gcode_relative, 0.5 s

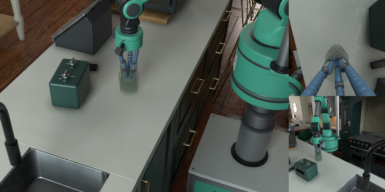R 521 439 82, 0 0 -100, 74 67 0, 16. Camera 27 1616 1024, 26 -73 -63, -93 -36 3

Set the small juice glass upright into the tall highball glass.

G91 G1 X-0.1 Y-0.2 Z2.8 A0.0 B0.0 C0.0 S7.1
